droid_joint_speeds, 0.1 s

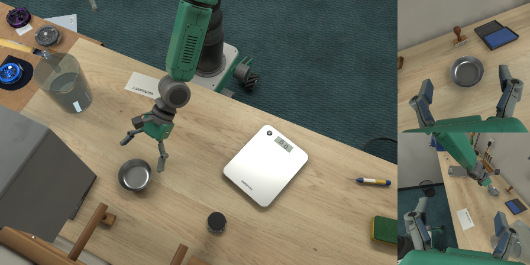R joints 134 42 71 119 126 27 2, 435 -28 310, 26 81 -52, 93 -35 -7, 116. L joints 130 -12 -4 87 148 -13 40, 742 205 87, 79 -9 -61, -12 -99 0, 116. Torso joints 269. Camera 940 540 991, -35 -23 -91, -50 87 -3

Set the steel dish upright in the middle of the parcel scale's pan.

[0.00, 0.00, 0.00, 0.00, 0.00, 0.00, 0.00, 0.00, -0.13, -0.02, -0.04, -0.12, 0.02, -0.01, 0.02, 0.00, 0.000]
